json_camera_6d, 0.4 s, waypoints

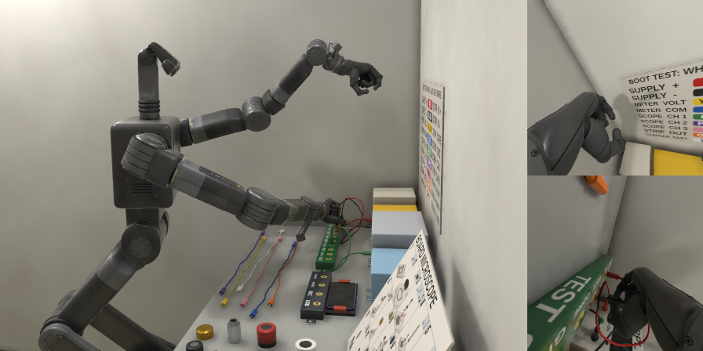R 290 162 1715, 91 32 27, -20 -23 95, 0, tips 17 36 105, 19 57 107, 6 45 62, -10 44 55, -22 43 50. L 351 -267 1554, 44 90 1, -87 43 -23, 8, tips 18 -30 106, 18 -64 108, 6 -43 74, -10 -40 66, -22 -39 59. Base. Camera 1339, -5 -98 -21
{"right": {"position": [0.290, 0.162, 1.715], "rotation": [-0.367, 0.919, 0.146, -0.198, -0.230, 0.953], "gripper": 0.000, "thumb": [0.017, 0.036, 0.105], "index": [0.019, 0.057, 0.107], "middle": [0.006, 0.045, 0.062], "ring": [-0.010, 0.044, 0.055], "little": [-0.022, 0.043, 0.050]}, "left": {"position": [0.351, -0.267, 1.554], "rotation": [0.215, -0.096, -0.972, -0.872, 0.430, -0.235], "gripper": 0.008, "thumb": [0.018, -0.030, 0.106], "index": [0.018, -0.064, 0.108], "middle": [0.006, -0.043, 0.074], "ring": [-0.010, -0.040, 0.066], "little": [-0.022, -0.039, 0.059]}, "base": [0.000, 0.000, 0.000]}

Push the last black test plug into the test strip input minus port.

{"right": {"position": [0.274, 0.155, 1.720], "rotation": [-0.367, 0.919, 0.146, -0.198, -0.230, 0.953], "gripper": 0.000, "thumb": [0.017, 0.042, 0.103], "index": [0.020, 0.051, 0.103], "middle": [0.006, 0.045, 0.062], "ring": [-0.010, 0.044, 0.055], "little": [-0.022, 0.043, 0.050]}, "left": {"position": [0.350, -0.267, 1.554], "rotation": [0.214, -0.095, -0.972, -0.871, 0.431, -0.234], "gripper": 0.009, "thumb": [0.018, -0.030, 0.106], "index": [0.018, -0.064, 0.108], "middle": [0.007, -0.043, 0.075], "ring": [-0.010, -0.041, 0.065], "little": [-0.021, -0.039, 0.059]}, "base": [0.000, 0.000, 0.000]}
